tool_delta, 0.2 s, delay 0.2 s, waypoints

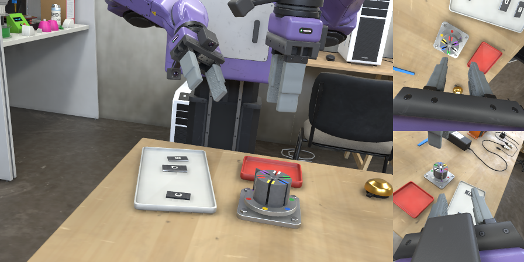R 35 176 782, 24 47 -85, -80 -40 -45, 47. L 143 158 659, -1 100 0, -13 -1 99, 40. Camera 331, 3 32 95, 100 -9 0

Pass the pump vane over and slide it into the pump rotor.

done
